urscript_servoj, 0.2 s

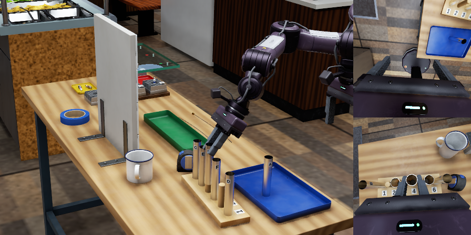R joints 97 37 -97 80 -64 -21 135, 695 -206 958, 58 -6 -81, -10 -100 0, 24. L joints 139 20 -119 87 -84 45 148, 499 115 1113, 0 0 -100, 0 -100 0, 110. Torso joints 674. Camera 1471 1113 1682, -42 -83 -38, -89 45 1
servoj([1.6977, 0.6441, -1.6925, 1.4045, -1.1195, -0.3617, 2.3649]) # right
rq_move(199) # right
servoj([2.4174, 0.3420, -2.0829, 1.5263, -1.4651, 0.7861, 2.5855]) # left
rq_move(0) # left
set_torso([0.674])

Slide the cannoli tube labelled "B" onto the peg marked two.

servoj([1.7787, 0.6318, -1.6864, 1.3925, -1.1914, -0.3082, 2.3821]) # right
rq_move(222) # right
servoj([2.4168, 0.3428, -2.0827, 1.5274, -1.4642, 0.7851, 2.5866]) # left
